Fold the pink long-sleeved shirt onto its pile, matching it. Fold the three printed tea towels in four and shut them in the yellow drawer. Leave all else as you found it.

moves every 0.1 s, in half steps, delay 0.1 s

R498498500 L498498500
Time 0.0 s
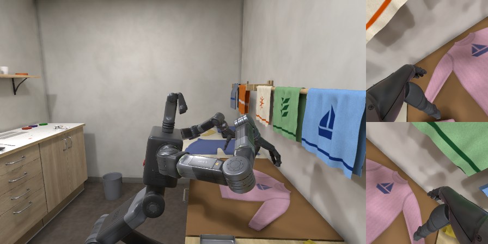C510 R593593494500600500600500507096t515488623i521606624m504606625r487607622l472604602e546575423 L583607601500600500400500493096t515512623i521394624m504394625r487393622l472396602e518592658

E509496
E532485
E565470
E600454
E626442
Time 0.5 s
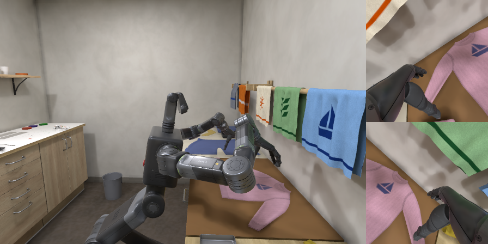C510 R593593495500600500600500507096t515488623i521606624m504606625r487607622l472604602e546575423 L583607601500600500400500493096t515512623i521394624m504394625r487393622l472396602e518592658

E642436
E641436
E627442
E600454
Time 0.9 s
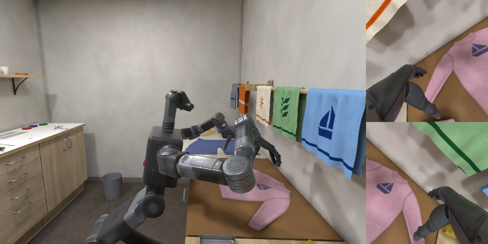C510 R593593495500600500600500507096t515488623i521606624m504606625r487607622l472604602e546575423 L583607601500600500400500493096t515512623i521394624m504394625r487393622l472396602e518592658

E563471
hold
hold
hold
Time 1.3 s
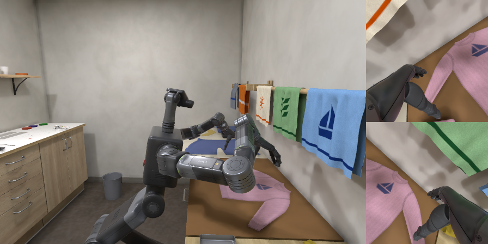C510 R593593495500600500600500507096t515488623i521606624m504606625r487607622l472604602e546575423 L583607601500600500400500493096t515512623i521394624m504394625r487393622l472396602e518592658

hold
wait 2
E499500
E489500
E470500
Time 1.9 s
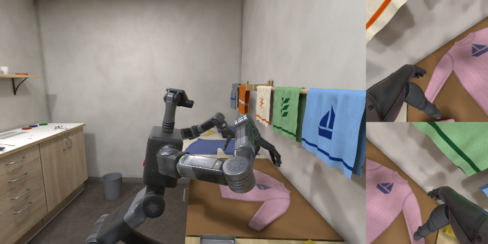C510 R593593495500600500600500507096t515488623i521606624m504606625r487607622l472604602e546575423 L583607601500600500400500493096t515512623i521394624m504394625r487393622l472396602e518592658

E443500
E414500
E386500
E362500
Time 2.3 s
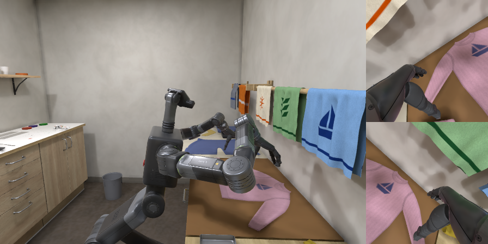C510 R593593495500600500600500507096t515488623i521606624m504606625r487607622l472604602e546575423 L583607601500600500400500493096t515512623i521394624m504394625r487393622l472396602e518592658

E344500
E330500
E324500
E324500
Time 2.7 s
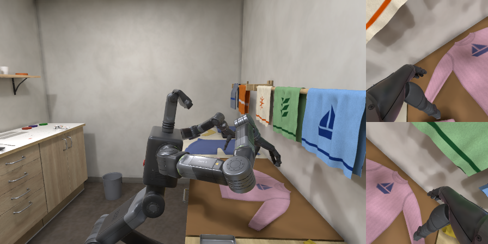C510 R593593495500600500600500507096t515488623i521606624m504606625r487607622l472604602e546575423 L583607601500600500400500493096t515512623i521394624m504394625r487393622l472396602e518592658

E331500
E343500
E361500
E384500
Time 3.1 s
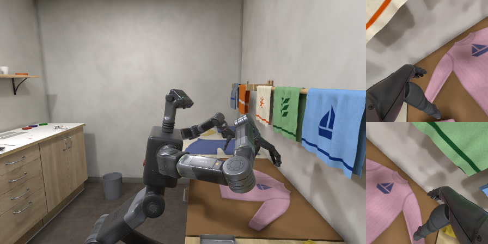C510 R593593495500600500600500507096t515488623i521606624m504606625r487607622l472604602e546575423 L583607601500600500400500493096t515512623i521394624m504394625r487393622l472396602e518592658

E412500
E444500
hold
hold
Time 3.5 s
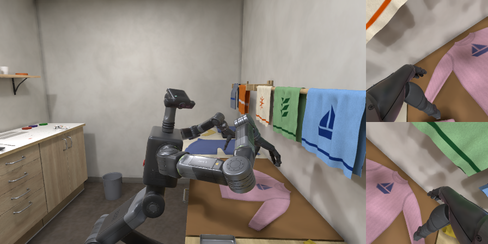C510 R593593495500600500600500507096t515488623i521606624m504606625r487607622l472604602e546575423 L583607601500600500400500493096t515512623i521394624m504394625r487393622l472396602e518592658

hold
hold
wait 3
E489495
E464482
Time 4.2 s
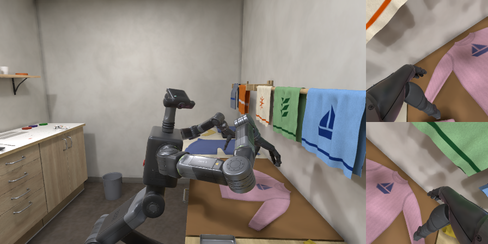C510 R593593495500600500600500507096t515488623i521606624m504606625r487607622l472604602e546575423 L583607601500600500400500493096t515512623i521394624m504394625r487393622l472396602e518592658

E432466
E408454
E402451
E419460
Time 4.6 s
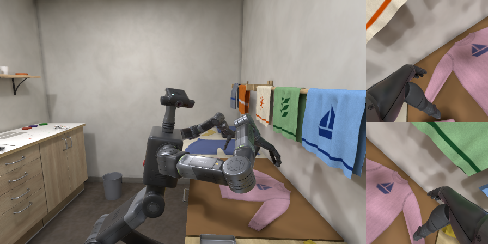C510 R593593495500600500600500507096t515488623i521606624m504606625r487607622l472604602e546575423 L583607601500600500400500493096t515512623i521394624m504394625r487393622l472396602e518592658

hold
hold
hold
hold
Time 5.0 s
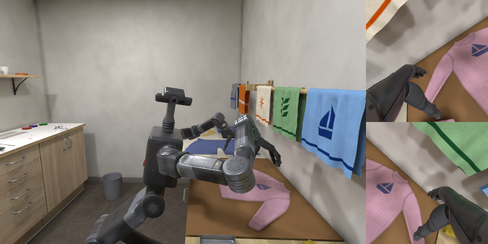C510 R593593495500600500600500507096t515488623i521606624m504606625r487607622l472604602e546575423 L583607601500600500400500493096t515512623i521394624m504394625r487393622l472396602e518592658

hold
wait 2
E504498
E520493
E546486
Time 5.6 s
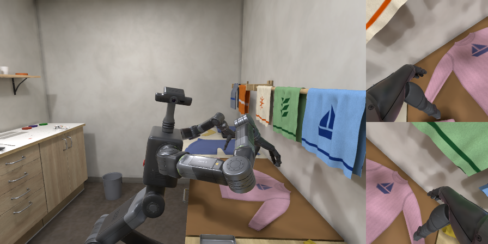C510 R593593495500600500600500507096t515488623i521606624m504606625r487607622l472604602e546575423 L583607601500600500400500493096t515512623i521394624m504394625r487393622l472396602e518592658

E579476
E610467
E636459
E653454
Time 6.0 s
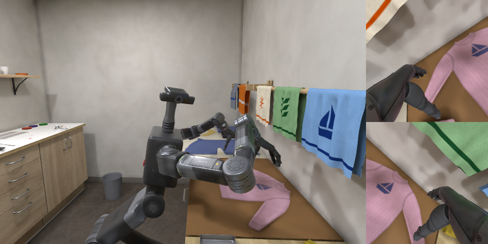C510 R593593495500600500600500507096t515488623i521606624m504606625r487607622l472604602e546575423 L583607601500600500400500493096t515512623i521394624m504394625r487393622l472396602e518592658

E663451
E663451
E654454
E635460
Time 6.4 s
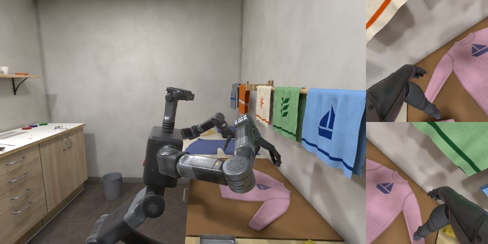C510 R593593495500600500600500507096t515488623i521606624m504606625r487607622l472604602e546575423 L583607601500600500400500493096t515512623i521394624m504394625r487393622l472396602e518592658

E608468
E575477
hold
hold
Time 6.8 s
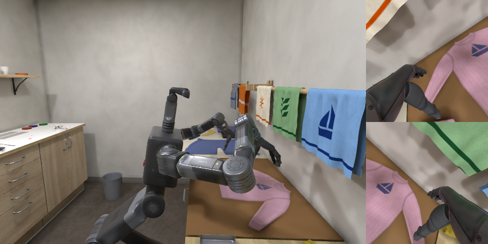C510 R593593495500600500600500507096t515488623i521606624m504606625r487607622l472604602e546575423 L583607601500600500400500493096t515512623i521394624m504394625r487393622l472396602e518592658

hold
hold
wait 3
E505501
E521506
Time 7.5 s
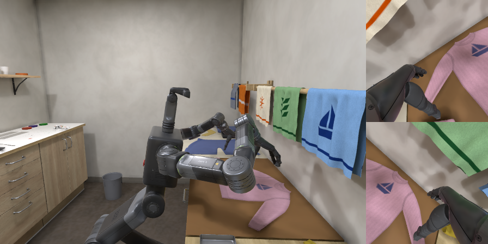C510 R593593495500600500600500507096t515488623i521606624m504606625r487607622l472604602e546575423 L583607601500600500400500493096t515512623i521394624m504394625r487393622l472396602e518592658

E547514
E579524
E610533
E636541
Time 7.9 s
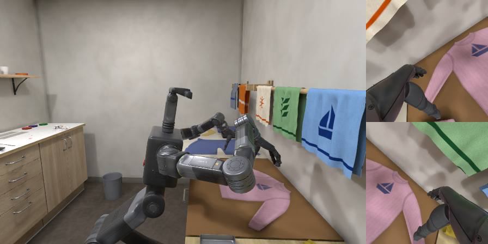C510 R593593495500600500600500507096t515488623i521606624m504606625r487607622l472604602e546575423 L583607601500600500400500493096t515512623i521394624m504394625r487393622l472396602e518592658

E654547
E663549
E662549
E653546
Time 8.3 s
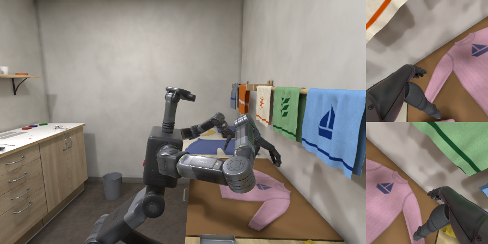C510 R593593495500600500600500507096t515488623i521606624m504606625r487607622l472604602e546575423 L583607601500600500400500493096t515512623i521394624m504394625r487393622l472396602e518592658

E634540
E608532
E575522
hold
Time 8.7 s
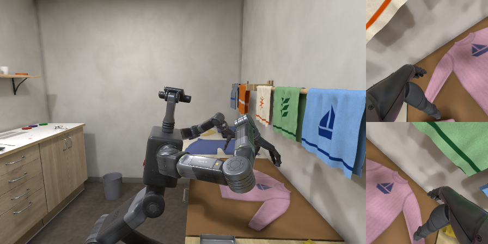C510 R593593495500600500600500507096t515488623i521606624m504606625r487607622l472604602e546575423 L583607601500600500400500493096t515512623i521394624m504394625r487393622l472396602e518592658

hold
hold
hold
hold
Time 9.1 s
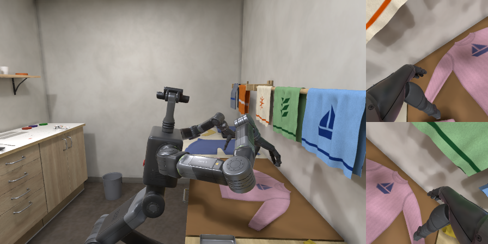C510 R593593495500600500600500507096t515488623i521606624m504606625r487607622l472604602e546575423 L583607601500600500400500493096t515512623i521394624m504394625r487393622l472396602e518592658

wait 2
E496502
E480509
E454521
E422534
E391548
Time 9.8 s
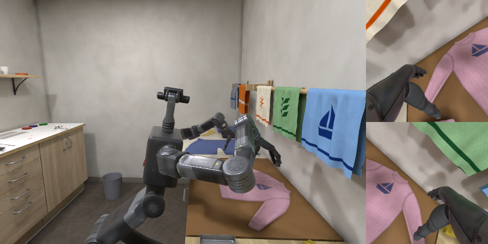C510 R593593495500600500600500507096t515488623i521606624m504606625r487607622l472604602e546575423 L583607601500600500400500493096t515512623i521394624m504394625r487393622l472396602e518592658

E365558
E346567
E337571
E337571
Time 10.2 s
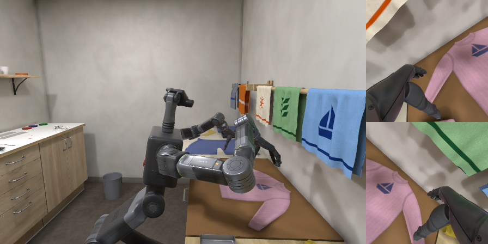C510 R593593495500600500600500507096t515488623i521606624m504606625r487607622l472604602e546575423 L583607601500600500400500493096t515512623i521394624m504394625r487393622l472396602e518592658

E346566
E364558
E391547
E425533
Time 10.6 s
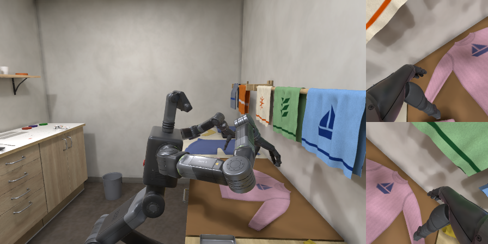C510 R593593495500600500600500507096t515488623i521606624m504606625r487607622l472604602e546575423 L583607601500600500400500493096t515512623i521394624m504394625r487393622l472396602e518592658

hold
hold
hold
hold
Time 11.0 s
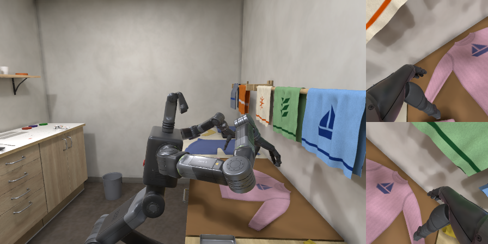C510 R593593495500600500600500507096t515488623i521606624m504606625r487607622l472604602e546575423 L583607601500600500400500493096t515512623i521394624m504394625r487393622l472396602e518592658

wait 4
R498500498 L498500498
Re496496498 Le494494500
Re492490497 Le490488499
R498498500e488484497 L498498500e484480501
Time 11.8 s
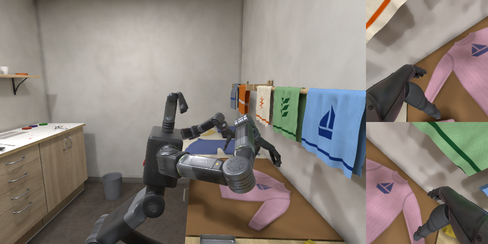C510 R593593494500600500600500507096t515488623i521606624m504606625r487607622l472604602e545575423 L583607601500600500400500493096t515512623i521394624m504394625r487393622l472396602e518592658

Re488482497 Le484480501
R498502500e486480497 Le482476501
Re484476495 Le480474499
Re482472497 Le478470499
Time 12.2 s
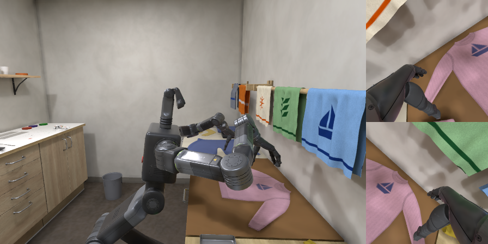C510 R593593494500600500600500507096t515488623i521606624m504606625r487607622l472604602e543571422 L583607601500600500400500493096t515512623i521394624m504394625r487393622l472396602e515588658

Re482470497 Le478468499
Re484470497 Le480466499
Re484472497 Le480466499
Re484470497 Le480464499
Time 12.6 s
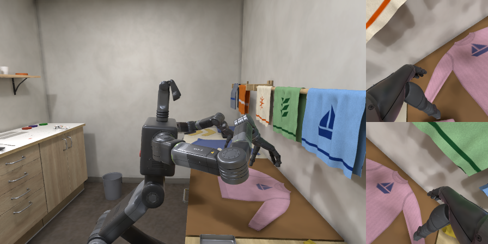C510 R593593495500600500600500507096t515488623i521606624m504606625r487607622l472604602e539564422 L583607601500600500400500494096t515512623i521394624m504394625r487393622l472396602e510581658

Re484468497 Le482464497
Re486468497 L498498500e484466497
R498498500e488470499 Le486468497
R498496500e490472499 Le486470497
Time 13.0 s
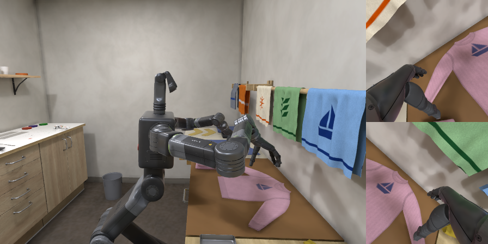C510 R593593494500600500600500507096t515488623i521606624m504606625r487607622l472604602e537560421 L583607601500600500400500493096t515512623i521394624m504394625r487393622l472396602e507575658

Re490476499 Le488472497
Re492480499 Le490476497
Re494482500 L498496500e494480498
Re496486500 Le496484498
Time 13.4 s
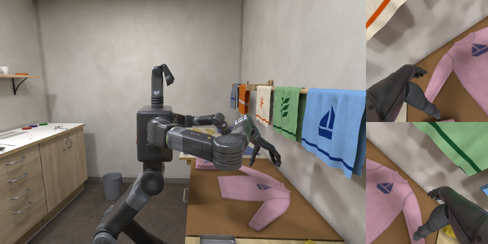C510 R593593495500600500600500507096t515488623i521606624m504606625r487607622l472604602e535555421 L583607601499600500400499493096t515512623i521394624m504394625r487393622l472396602e505570657

R498496498
R498494498e498492500 L496494498e498492500
L496496498
hold
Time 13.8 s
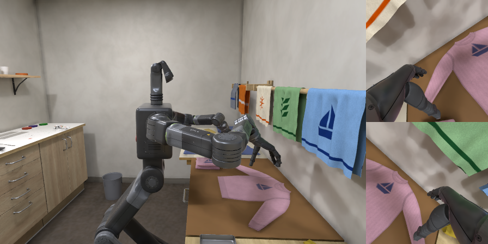C510 R593593494500600500600500507096t515488623i521606624m504606625r487607622l472604602e535553421 L583607601499600500400499493096t515512623i521394624m504394625r487393622l472396602e504568657

hold
hold
hold
B497505492
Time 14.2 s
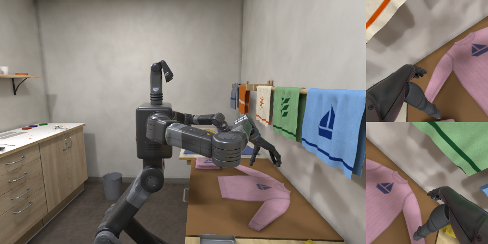C510 R593593494500600500600500507096t515488623i521606624m504606625r487607622l472604602e534552421 L583607601500600500400500493096t515512623i521394624m504394625r487393622l472396602e504568657

B491514476
B486523460
B484526455
B486523461
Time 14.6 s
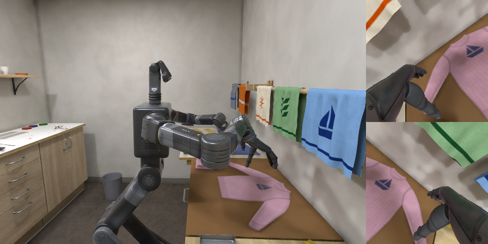C510 R586593490500600500600500499096t515488623i521606624m504606625r487607622l472604602e524552422 L584607597500600500400500501096t515512623i521394624m504394625r487393622l472396602e508567659

B492513479
hold
hold
L505498490
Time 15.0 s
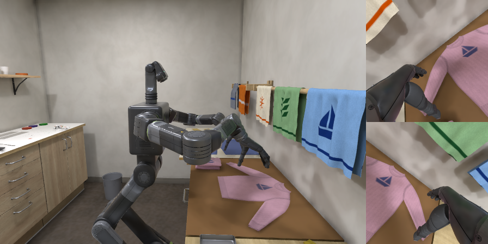C510 R580592490500600500600500493096t515488623i521606624m504606625r487607622l472604602e512552424 L583607597500600500400500507096t515512623i521394624m504394625r487393622l472396602e513568662

hold
hold
hold
hold
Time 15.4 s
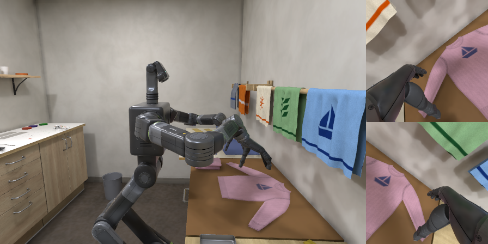C510 R580593489500600500600500493096t515488623i521606624m504606625r487607622l472604602e512552424 L584607596500600500400500507096t515512623i521394624m504394625r487393622l472396602e513567662

hold
hold
hold
hold
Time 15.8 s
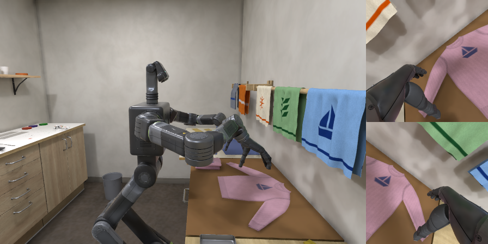C510 R580593489500600500600500493096t515488623i521606624m504606625r487607622l472604602e512552424 L584607596500600500400500507096t515512623i521394624m504394625r487393622l472396602e513567662

R502504504t500502501i500499500m500499500r500499500l500499500 L504500496t500499500i500501500m500501500r500501500l500501500
R507512508500498500500t500508502i500496501m500498500r500497500l500498501 L509504491500502500500t500498501i500502501m500503500r500503500l500502501
R515520511t500502501i500499501m500499500 L519508483t500492502i500504501
R519526513500496500500t500511502i500494502m500494500r500496500l500497502 L523510480500504500500t500496501i500504501r500502500
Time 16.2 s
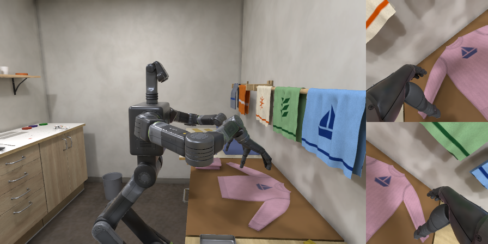C510 R581594490500600500600500494096t515492624i521603625m504605625r488604622l472603603e513553425 L585608595499600500400499507096t515511623i521396625m504396625r488395622l472397603e514568661

R525532516500496500500t500501500i500497500m500498500r500498500l500501500 L528512476t500496501r500503500l500502501
R527536518500494498500t500504501r500495500l500497502 L532516476500504498500t500492501i500505501m500502500r500506500l500504502
R531536520500494498500t500515501i500494501m500497500l500496502 L536518471500504498500t500498500i500503500m500505500r500504500l500501501
R533540520500494498500t500502499i500502498m500495500r500496500l500497502 L538520469500506500500t500497500i500504500m500505500r500505500l500502501
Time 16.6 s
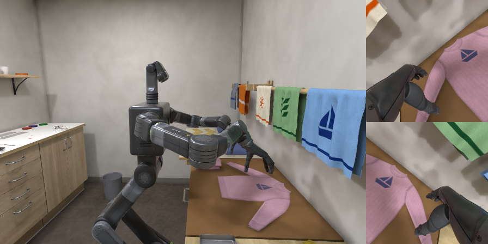C510 R586601493500600500600500497088t515497625i521596627m504602625r488600622l472601604e516556428 L591611590500600500400500510088t515502625i521402626m504398625r488400622l472400604e518570657

R535540520500494500500i500500498m500495500r500496500l500497502 L538520469500506500500t500500499i500502499m500505500r500504500l500504502
R535540520t500496498i500501497m500495500r500495500l501497501 L538520473500506500500t500498499i500503499m500505500r500505500l500503502
R535538520500494498500t500501500i500497498m500495500r500495500l501496502 L538522473500504498500t500497500i500504500m500505500r500504500l500505502
R535538520500494498500t500505500i500500499m500495500r500495500l500498501 L538522475500504498500t500495500i500506500m500505500r500505500l501502501
